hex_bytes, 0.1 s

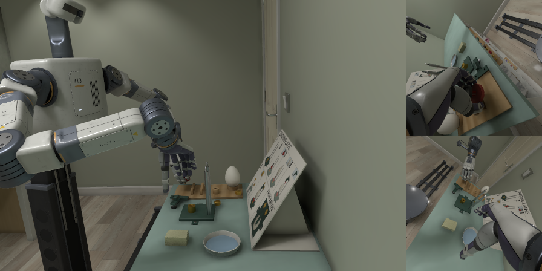R -102 309 773, 0 100 0, 27 0 96, 96, tips 15 -12 123, 21 106 124, 4 106 125, -13 107 122, -28 104 102. L -118 472 1199, 34 94 -3, 10 0 99, 47, tips 15 -15 124, 21 -77 126, 4 -77 126, -12 -71 122, -27 -73 109. Base. Camera 1340, -2 24 97, 100 6 0

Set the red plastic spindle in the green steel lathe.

8008008008008008000008008008008008008008008008008008008008008008007AA6F97F6800800800AAA800800800800800800800800800800800800800800800800800800
